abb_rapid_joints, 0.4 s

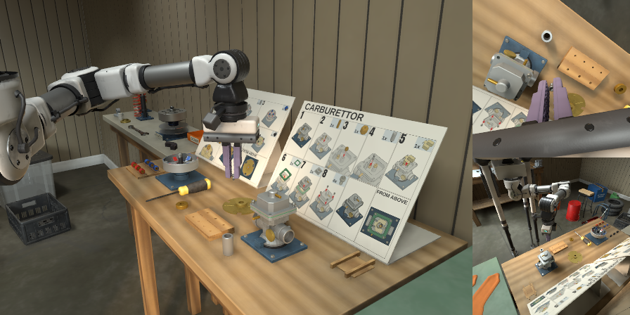R joints -65 95 80 116 82 97 78, 671 58 171, 0 1 -100, -78 63 1, 8. Torso joints 648. Base. Camera 341 -644 462, 41 85 -32, 90 -44 -3
MoveAbsJ [-65.5,95.0,79.9,115.7,81.6,97.4,77.7], vmax, fine, tool0;
g_MoveTo 7.9;
Set_torso [648.4];
Set_base [0.0,0.0,0.0];

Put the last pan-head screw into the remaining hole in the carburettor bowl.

MoveAbsJ [-52.5,95.3,82.7,110.4,82.9,94.8,70.8], vmax, fine, tool0;
g_MoveTo 0.0;
